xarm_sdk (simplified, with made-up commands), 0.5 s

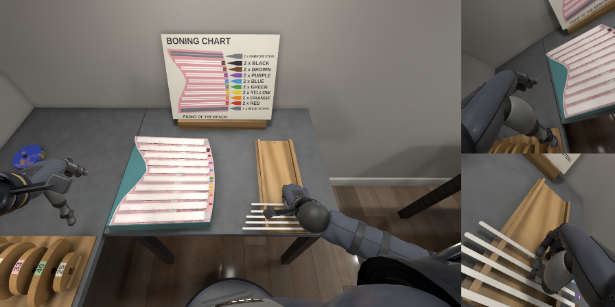R 373 -261 774, 4 -1 -100, 97 -23 4, 0, tips 17 37 106, 19 55 108, 6 43 73, -10 40 65, -21 39 58. L 401 269 1033, 0 0 -100, -100 0 0, 96, tips 15 12 123, 21 -106 124, 4 -106 125, -13 -107 122, -28 -104 102. Base. Head -13 53. Camera 122 -16 1468, 58 -13 -80, -22 -98 0
right.set_servo_cartesian([372.6, -261.1, 774.4, 177.5, 0.2, 76.7])
right.set_gripper_position(0)
right.move_thumb(17.3, 36.8, 105.7)
right.move_index(18.7, 54.7, 107.8)
right.move_middle(6.4, 43.3, 72.9)
right.move_ring(-10.0, 40.4, 64.8)
right.move_little(-21.3, 39.3, 58.3)
left.set_servo_cartesian([401.1, 268.5, 1033.4, 179.9, 0.0, -90.0])
left.set_gripper_position(850)
left.move_thumb(15.0, 12.0, 123.1)
left.move_index(21.1, -105.7, 124.2)
left.move_middle(4.0, -106.2, 125.3)
left.move_ring(-12.6, -106.9, 121.5)
left.move_little(-28.2, -104.4, 102.2)
base.move(0.0, 0.0, 0.0)
head.move(-12.5, 53.4)

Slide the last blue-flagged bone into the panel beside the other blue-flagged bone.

right.set_servo_cartesian([390.0, -250.0, 808.8, 178.0, 0.2, 76.7])
right.move_thumb(17.3, 38.7, 105.2)
right.move_index(18.5, 53.7, 107.3)
right.move_middle(6.4, 43.3, 69.9)
right.move_ring(-10.0, 40.4, 62.6)
right.move_little(-21.3, 39.3, 56.3)
left.set_servo_cartesian([401.1, 268.6, 1033.5, 179.9, 0.0, -90.0])
head.move(-12.4, 53.4)
